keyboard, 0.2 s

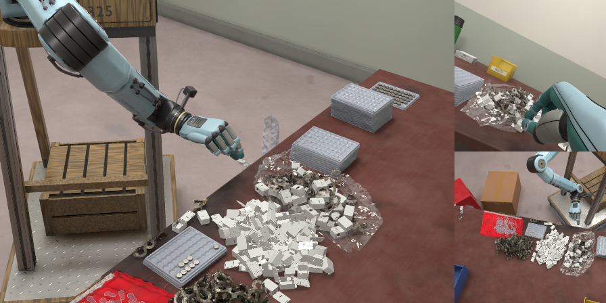R 33 837 1221, 64 73 -21, 57 -65 -51, 0, tips 16 46 123, 16 58 125, 7 44 67, -10 42 59, -21 41 53. Camera 901, 1 56 83, 100 -1 0

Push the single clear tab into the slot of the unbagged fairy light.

> a9 r6 s17 e5 j6 thumb 0 1 -1
